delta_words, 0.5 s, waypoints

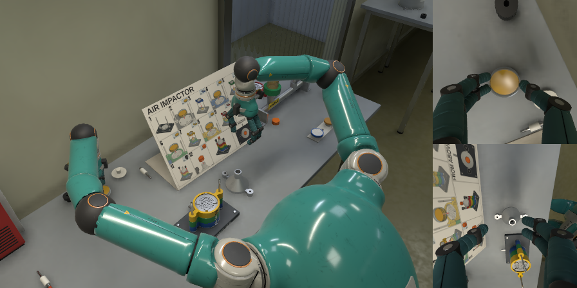R 84 766 878, 0 100 0, 74 -1 -68, 57, tips 0 -38 145, 12 37 147, -12 37 147. L -378 922 780, 0 100 0, -14 0 99, 48, tips 0 33 145, 12 -32 147, -12 -32 147. Base. Camera 957, 0 68 73, 100 0 0

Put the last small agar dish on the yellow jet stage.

R right 0 open 1t500500500i500500500m500500500 L up 32 close 15t500491498i500507499m500508498 B500500500
